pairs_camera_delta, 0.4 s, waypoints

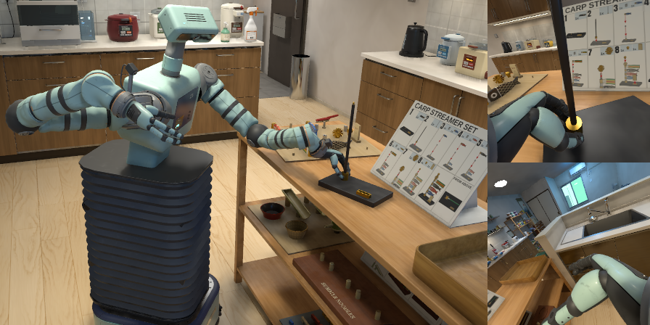R -163 -85 1188, 84 26 48, 28 57 -78, 81, tips 13 -10 103, 18 89 104, 3 90 105. L 345 41 1718, 44 90 -2, -62 28 -74, 20, tips 13 -21 104, 20 -54 106, 6 -55 105. Base. Camera 732, 3 -92 -39

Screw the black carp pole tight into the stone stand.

R: position x=+0 y=+0 z=+0 rotation rx=+0.0 ry=+0.1 rz=-0.1 | L: rotation rx=-0.6 ry=+22.3 rz=+9.4 grip=-15 thumb thumb_x=+2 thumb_y=-20 thumb_z=-6 index index_x=-2 index_y=+11 index_z=-3 middle middle_x=-1 middle_y=+6 middle_z=-2 | base forward=+0 left=+0 turn_left=+0.0
